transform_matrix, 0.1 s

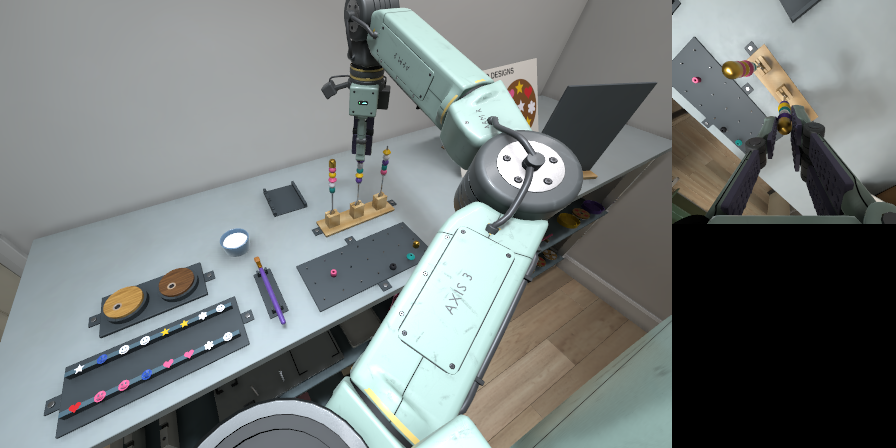R 694 -346 204, 0 0 -100, 79 -61 0, 15. Base. Head -28 45. Camera 228 -38 524, 63 -33 -71, -46 -89 0
matrix: 0.609 0.793 0.001 0.694 0.793 -0.609 0.001 -0.346 0.001 0.000 -1.000 0.204; gripper: 0.015
base: 0.000 0.000 0.000
head: -0.482 0.786

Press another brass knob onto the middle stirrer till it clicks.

matrix: 0.609 0.793 0.000 0.695 0.793 -0.609 -0.001 -0.346 -0.001 0.001 -1.000 0.204; gripper: 0.028
